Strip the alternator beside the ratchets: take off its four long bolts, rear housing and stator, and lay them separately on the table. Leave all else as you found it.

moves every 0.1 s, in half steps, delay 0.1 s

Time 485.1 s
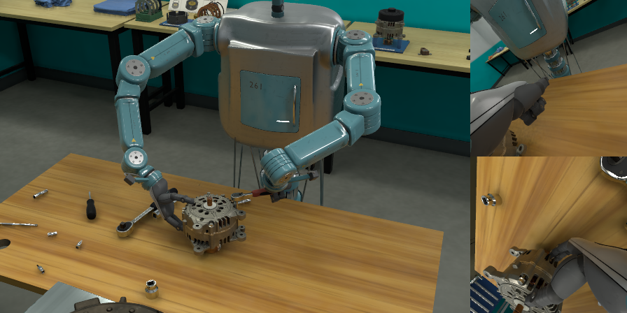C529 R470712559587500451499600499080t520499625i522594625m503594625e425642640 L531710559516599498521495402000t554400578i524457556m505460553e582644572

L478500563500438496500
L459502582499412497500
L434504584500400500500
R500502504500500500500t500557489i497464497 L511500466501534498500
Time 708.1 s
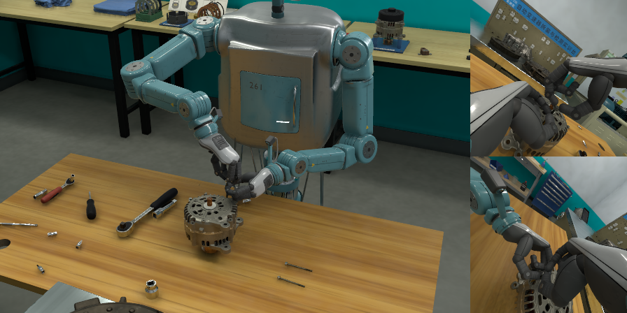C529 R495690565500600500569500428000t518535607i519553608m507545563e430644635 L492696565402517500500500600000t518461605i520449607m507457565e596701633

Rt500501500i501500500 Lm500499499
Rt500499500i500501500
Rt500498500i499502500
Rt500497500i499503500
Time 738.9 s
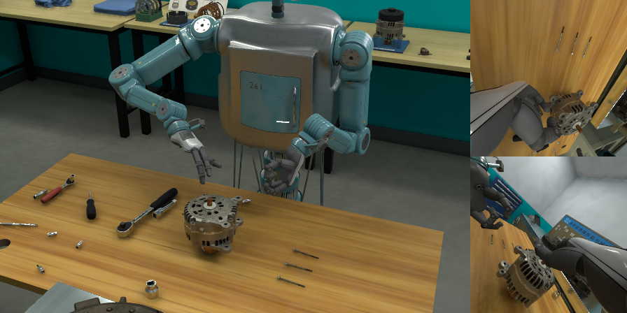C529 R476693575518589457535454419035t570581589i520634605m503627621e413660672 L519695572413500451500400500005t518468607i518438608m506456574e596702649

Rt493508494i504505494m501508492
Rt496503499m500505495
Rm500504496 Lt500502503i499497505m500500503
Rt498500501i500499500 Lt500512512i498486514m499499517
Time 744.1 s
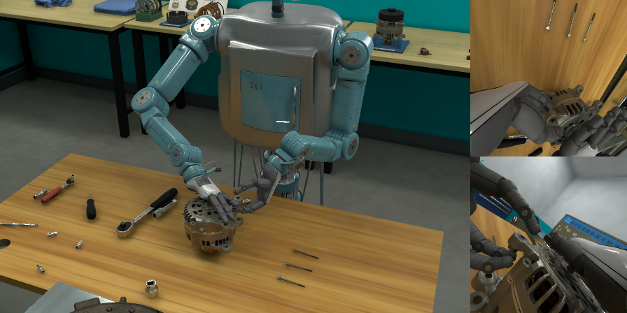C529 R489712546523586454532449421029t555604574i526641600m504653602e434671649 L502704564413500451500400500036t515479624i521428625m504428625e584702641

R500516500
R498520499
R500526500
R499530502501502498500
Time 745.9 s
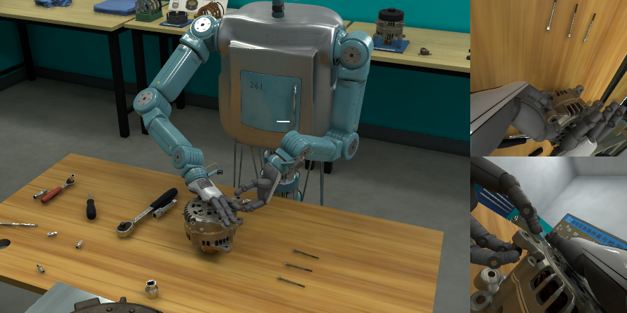C529 R490713545522586455533450420028t555604574i526640601m504653602e436671648 L502704564413500451500400500025t515474624i521434626m504434626e584702641

Lt500497501
Lt500496500
Lt500494500
Lt500494500
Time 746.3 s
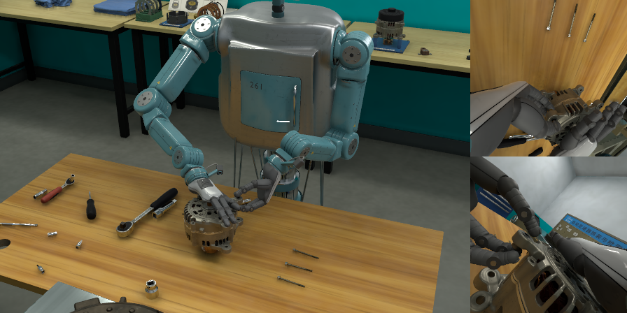C529 R490713545522586454533450420028t555604574i526640601m504653602e436672648 L502704564413500451500400500022t515469625i521432626m504432626e584702641

Lt500495500
hold
Lt501484494i499512497m500507498
Lt504466483i499525491m501514495
Lt507453468i499535483m501519491
Lm501519491
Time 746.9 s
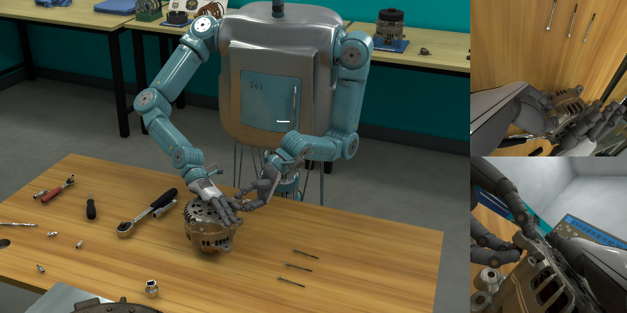C529 R490713545522586454533450420028t555604574i526640601m504653602e436672648 L502703564413500451501400500014t516463624i521434626m504434625e584702641

Lt507455470i499535482m500520491
Li499536482
hold
hold
hold
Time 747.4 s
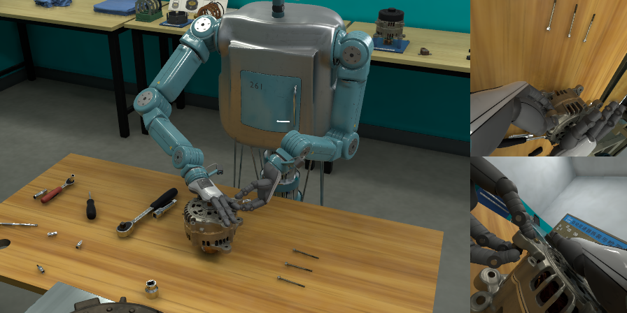C529 R490713545522586454533450420028t555604574i526640601m504653602e436672648 L503703564413499450501400500012t516461623i521434626m503434625e585702642

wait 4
L497502497
L497498497t505456471
L497496497
Ri500499500 L497494497
Ri500503496 L497492497
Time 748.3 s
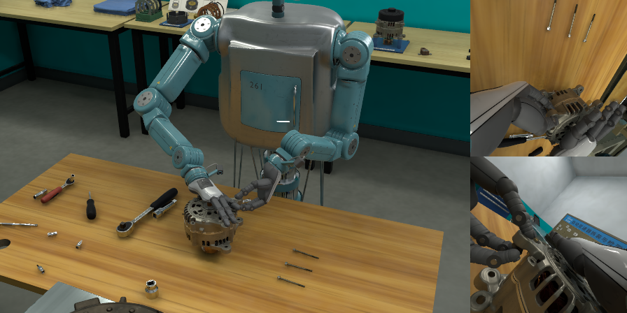C529 R490713545522586454533449420028t555604574i526641601m504653602e436672648 L503703564413500450500400499012t516461623i521434626m503434626e584702641

L497490497
L497488497t504458472i498537481m503521490
L497486497
L499488497t502462475i497542479m502516492
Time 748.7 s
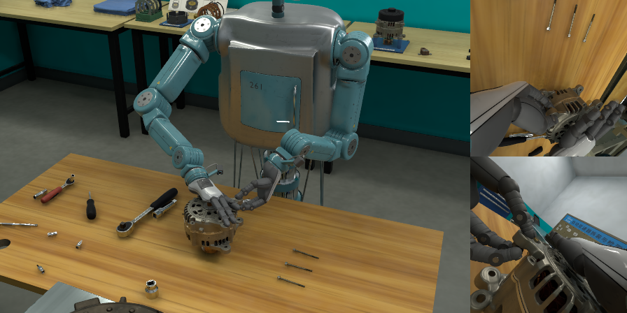C529 R490713545522586454533449420028t555604574i526640601m504653602e436672648 L502702564413500450500400499009t518457622i522430626m503437625e584702641

Ri500499500 L499488497
Ri501503496 L498486499i497544477m501513493
R496538505 L498486499t500466477i496546477m501510495
L498488499497500501500t503464473i497543482m501511495
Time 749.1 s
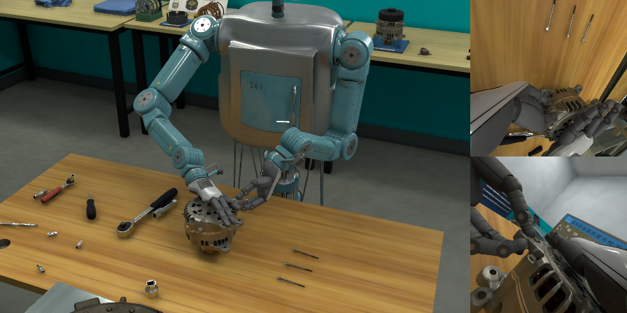C529 R490713545521586454533449420028t555604574i526639602m504653602e436672648 L502701564413501450500400499005t520454621i523427626m504441623e583702641

hold
Ri500499500
Ri500503496
Lt503467475i498546480m501509495
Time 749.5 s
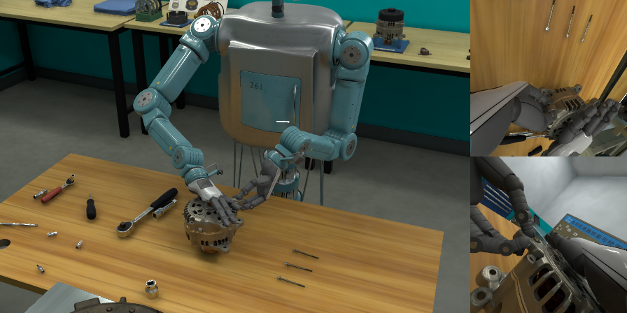C529 R490713545522586454533450420028t555604574i527640601m504653602e436672648 L502701564413501450499400499003t520451620i522424627m504443623e583702640

L503492499
L503490499
Ri500499500 L500488500
Ri500503496 L502486501
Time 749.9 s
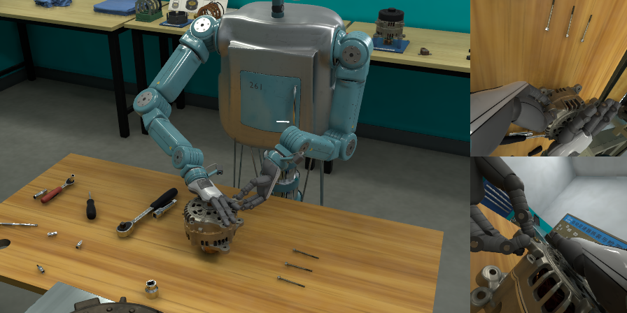C529 R490713545522586454533450420029t555604574i526641600m504653602e436672648 L502700564413501450499400499002t520450620i522423627m504444622e583702640

L502484501
hold
L503486499
hold
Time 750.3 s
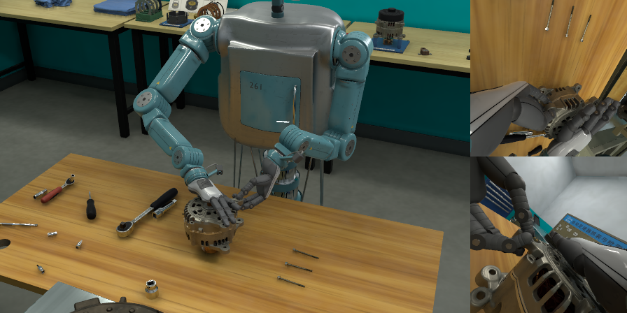C529 R490713545521586454533450420029t555604574i526641601m504653602e436672648 L502700564413502450499400499000t520447619i522420627m504444622e582702640

Ri500499500 Lt502472478i498550481
Ri501503496
hold
L504488502
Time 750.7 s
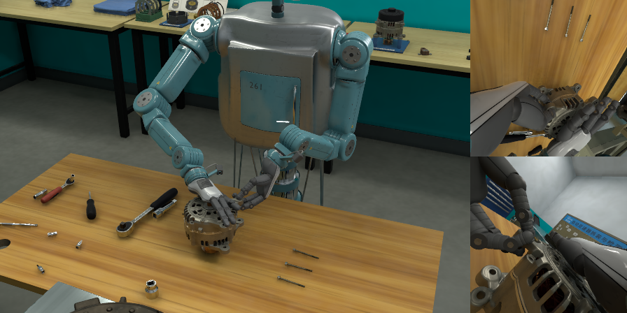C529 R490713545521586454533449420028t555604574i526639602m504653602e436672648 L502699563413502450499400499000t520446618i522419627m504445621e582702640

Ri500503496 L504486502
Ri500499500 L504484502
Ri500503496 L504482500
L504480500
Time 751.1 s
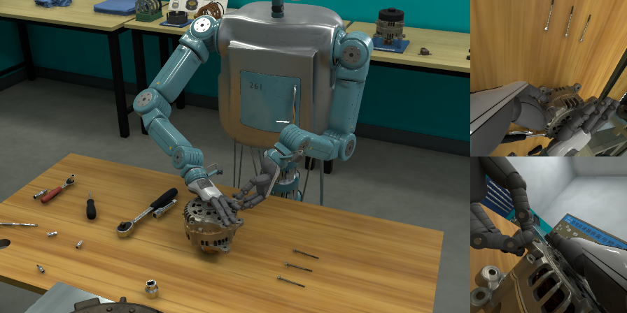C529 R490713545521586454533449420028t555604574i526640601m504653602e436672648 L502699564413502450499400498000t520446618i522419626m504445621e582702640

hold
L504482500
Ri500499500
Ri500503497
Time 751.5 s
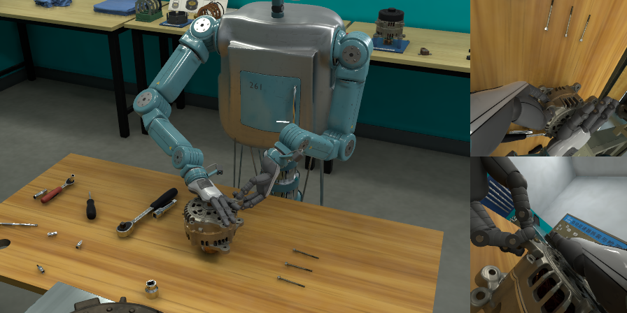C529 R490713545521586454533449420029t555604574i526641600m504653602e436672648 L502699564413502451499400498000t520444617i522417626m504447620e582702639

hold
hold
Ri500500499 L504482500
Ri500500499 Lt502476480m501504499
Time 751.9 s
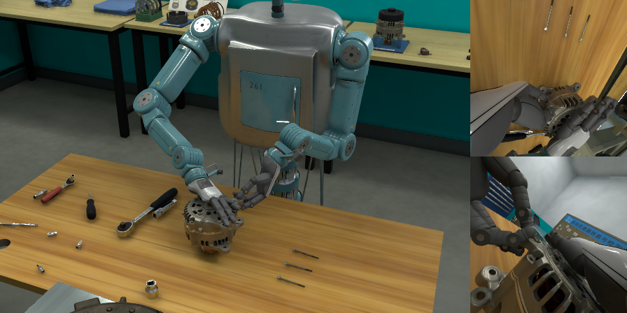C529 R490713545521586454533450420029t555604574i526643598m504653602e436672648 L502698564413502451499400498000t520443617i522415626m504447620e582702640

Ri500500499 L502482501
Ri501503496 L502484501t503480483
L503482499e509500489
L503482499e515500485
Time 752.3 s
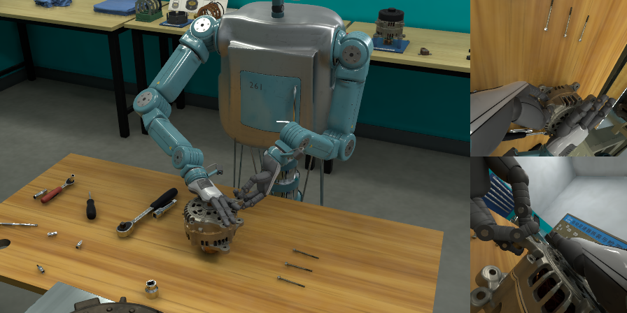C529 R490713545522586454533450420028t555604574i526640601m504653602e436672648 L502697564413501450499400499000t519439614i522411626m505448620e582702640

Lt502482485e509500489
Ri500503496 Lt502483486
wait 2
Lt495521510i499522500m500501500
Lt491545513i500501500m500501500
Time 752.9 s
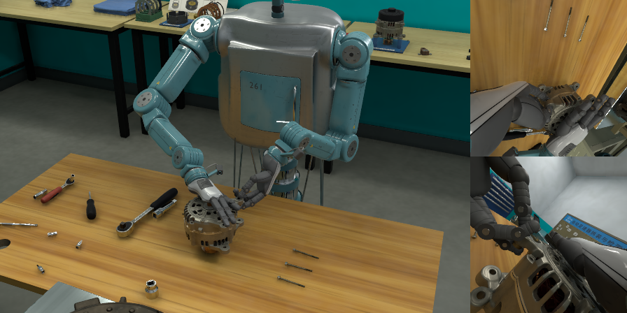C529 R490713545521586454533450420028t555604574i526640601m504653602e436672648 L502697564413501450499400499000t519438613i522409626m505448620e583702638

Lt490553511m500500499
Lt495525505i499504500m500499500
Lt501493499
Lt504479498i500508502
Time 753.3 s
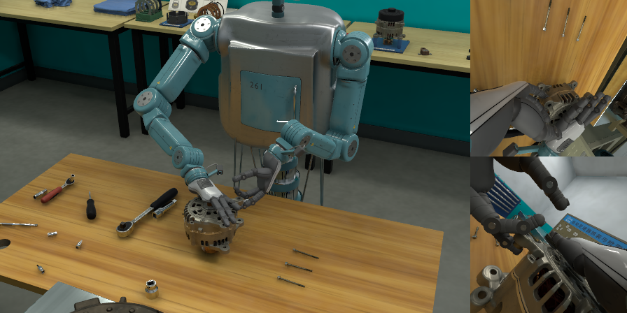C529 R490713545522586454533450420028t555604574i526640601m504653602e436672648 L502695564413499450501400500045t510483626i523399624m505449619e584702638

R496540505 Lt503483497i500506501
Lt502490498i500505501
Li500504501
Li500503501
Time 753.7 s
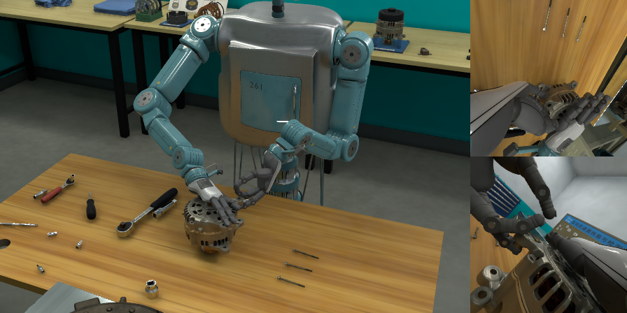C529 R490713545522586454533450420028t555604574i526641601m504653602e436672648 L502695564413499450501400500024t514463624i523398624m504448620e584702638

Li500502501
hold
Li498509502
Li498518502
Ri500499500
Ri500503496
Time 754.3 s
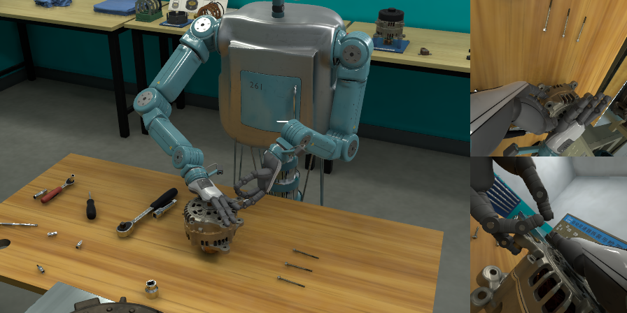C529 R490713545522586454533450420028t555604574i526641601m504653602e436672648 L503695564413500450500400500021t514461623i522400624m504448620e584702638

hold
hold
hold
hold
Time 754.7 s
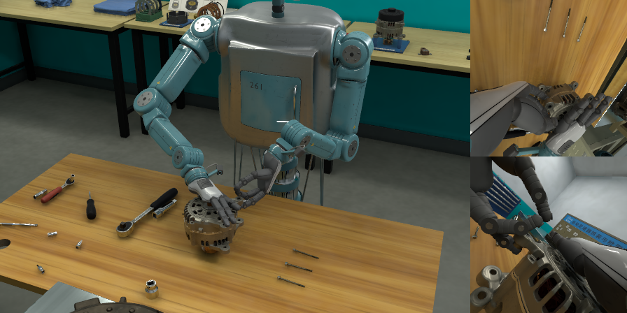C529 R490713545521586454533450420028t555604574i526641601m504653602e436672648 L503695564413500450500400499020t514461623i522402624m504448620e584702638

Ri500499500
Ri501503496
hold
hold
Li500515501
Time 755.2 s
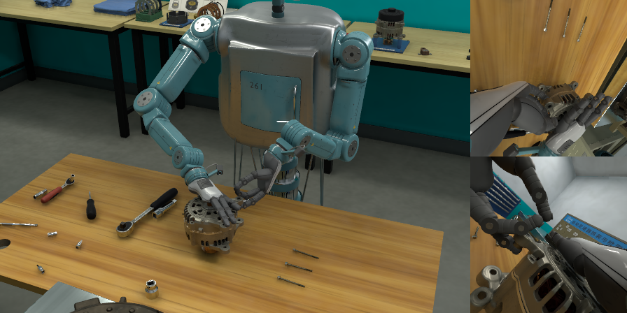C529 R490713545521586454533450420028t555604574i527641601m504653602e436672648 L503695564413500450500400500021t514461623i521402624m504448620e584702638

Ri500499500 Li500518501
Ri500503496
R496540505
Li499517501
hold
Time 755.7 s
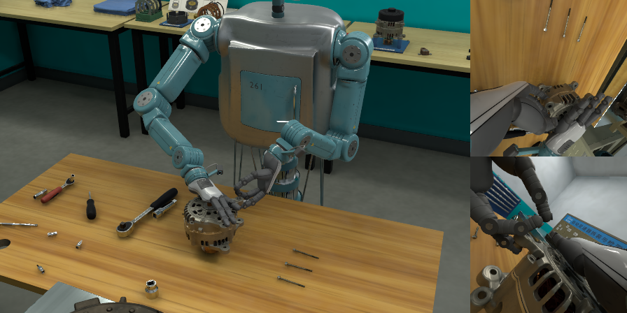C529 R490713545521586454533450420028t555604574i526640601m504653602e436672648 L503695564413500450500400499020t514461623i522403624m504448620e584702638

Ri500499500
Ri500503496
hold
hold
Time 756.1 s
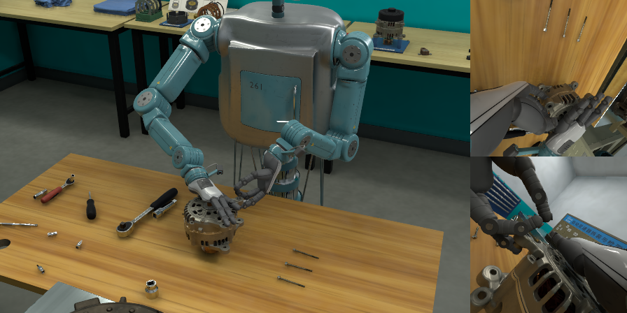C529 R490713545522586454533450420028t555604574i526640602m504653602e436672648 L503695564413500450500400499020t514461623i522402624m504448620e584702638

Li499516501
Li499517501
Ri500499500
Ri501503496
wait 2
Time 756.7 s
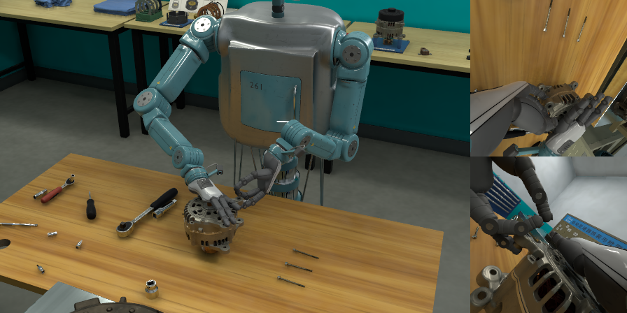C529 R490713545521586454533450420028t555604574i526639602m504653602e436672648 L503695564413500450500400500020t514461623i521402624m504448620e584702638

Ri500503496
Ri500499500
Ri500503496
hold
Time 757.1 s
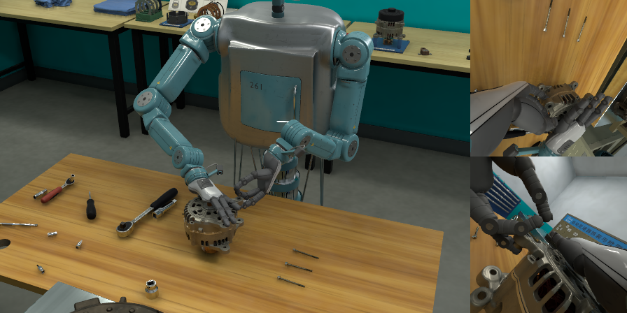C529 R490713545521586454533450420028t555604574i526639602m504653602e436672648 L503695564413500450500400500020t514461623i521402624m504448620e584702638

hold
Li500516501
Ri500499500 Li500518501
Ri500503497
hold
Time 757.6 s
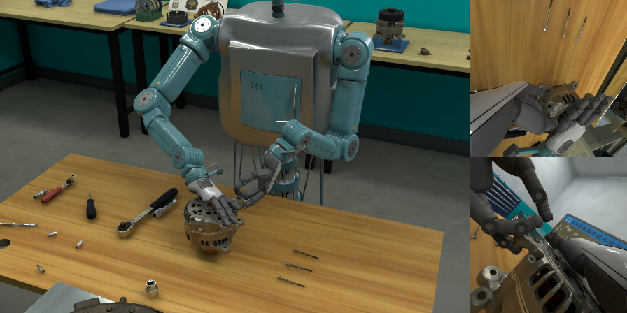C529 R490713545521586454533450420028t555604574i526640601m504653602e436672648 L502695564413500450500400500020t514461623i522402624m504448620e584702638

hold
Ri500500499 Li499517501
Ri500500499
Ri500500499
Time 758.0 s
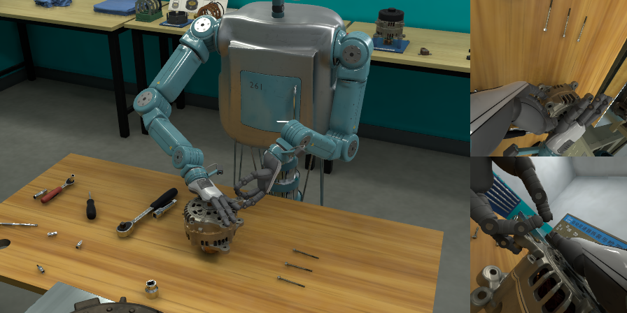C529 R490713545521586454533450420029t555604574i526642599m504653602e436672648 L502695564413500450500400499020t514461623i522402624m504448620e584702638

Ri501503496
hold
hold
Li500516501
Ri500503496 Li500517501
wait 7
Lt500502500i499516502m500501500
Lt500512503i498510503m500504496
Lt500530504i497502503m501511477
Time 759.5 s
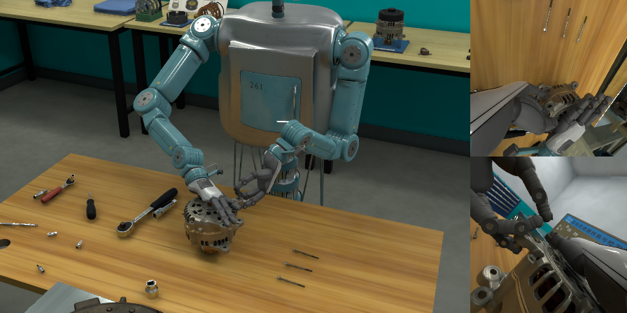C529 R490713545521586454533450420028t555604574i526641601m504653602e436672648 L502695564413500450500400499021t514461623i522402624m504448620e584702638

Lt501539501i495497500m501511466
Lt501537497i497497500m501504465
Lt501525496i498499500
Li497502501
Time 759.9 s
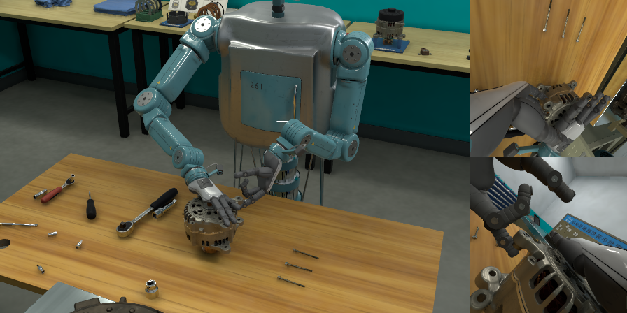C529 R490713545522586454533450420028t555604574i526641601m504653602e436672648 L503694564413499450501400500057t515499626i518393623m506460585e584702638

Li497504501m500498496
Li498505502
Li499505502
Ri500499500 Li500506502
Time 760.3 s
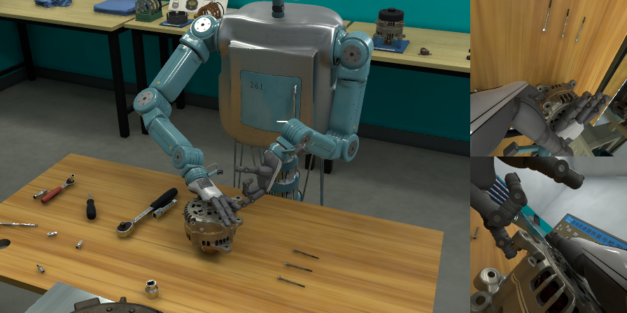C529 R490713545522586454533450420028t555604574i526641601m504653602e436672648 L503694564413499450501400500073t515512623i515391622m506457575e584702637

Ri500503496
Lt500491501i501504501
Lt500496501
Lt500495501i501502501
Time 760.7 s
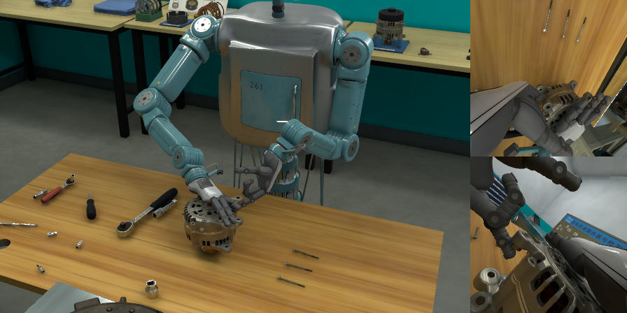C529 R490713545522586454533450420028t555604574i526640601m504653602e436672648 L503695564413500450500400500067t516507624i515392623m506457575e584702638

Lt499495500i500502501
Ri500499500 Lt500495500
Ri501503496 Lt500496500
Lt500496500
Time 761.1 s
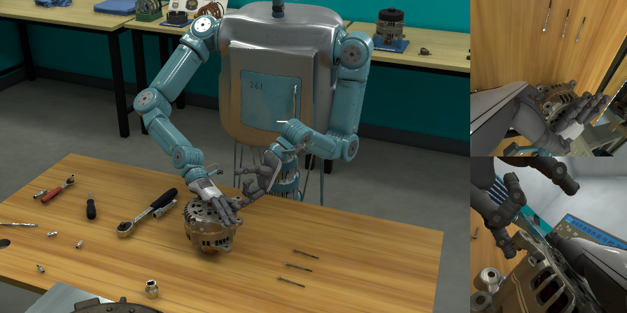C529 R490713545521586454533450420028t555604574i526639602m504653602e436672648 L503694564413500450500400500063t515502624i515391622m506457575e584702637

Lt500495500
hold
Ri500499500 Lt500495500
Ri500503496 Lt500494500
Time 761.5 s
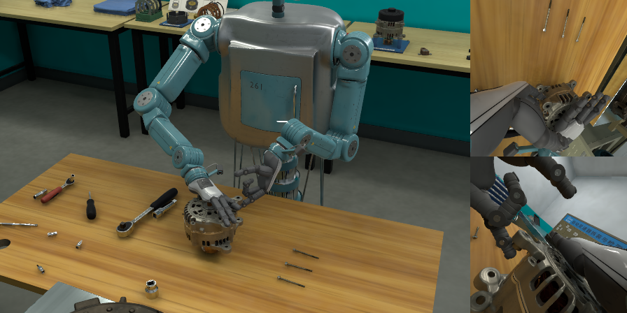C529 R490713545521586454533450420028t555604574i527641601m504653602e436672648 L503694564413500450500400500058t515496625i515391622m506457575e584702637

Lt500492500
Lt500492500
Lt500491500
Ri500499500 Lt500492500
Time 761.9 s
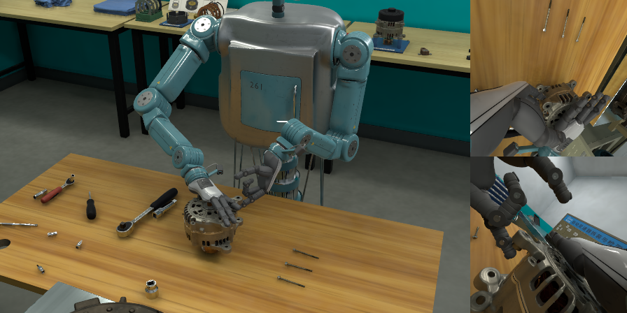C529 R490713545521586454533450420029t555604574i526641600m504653602e436672648 L503694564413500450500400500049t515488625i515391622m506457575e584702637

Ri500503496 Lt500493500
Lt500495500
hold
Lt500498500
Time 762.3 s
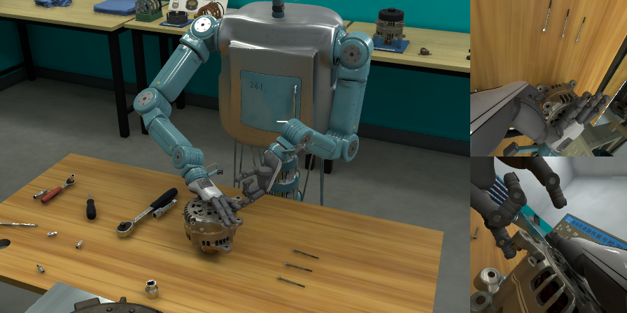C529 R490713545521586454533450420029t555604574i526641601m504653602e436672648 L503694564413500450500400500041t515479625i515391622m506457575e584702637

hold
Ri500499500
Ri501503496
Lt500500499i500509503m500500499
Lt500498499i500511504m500500498
Ri500503496 Lm500500498
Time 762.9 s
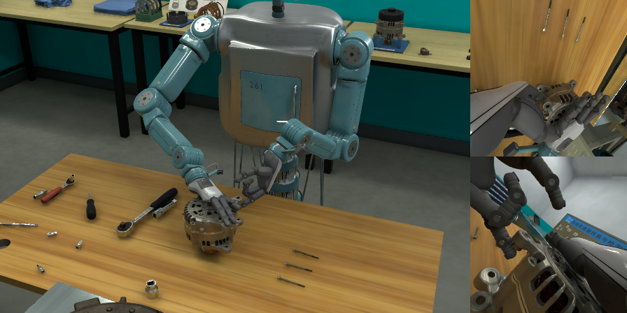C529 R490713545521586454533450420028t555604574i526640601m504653602e436672648 L503694564413500450500400500039t515478624i515391623m506457575e584702637

Ri500499500 Lm500500498
Ri500503496 Lt500499500
hold
hold
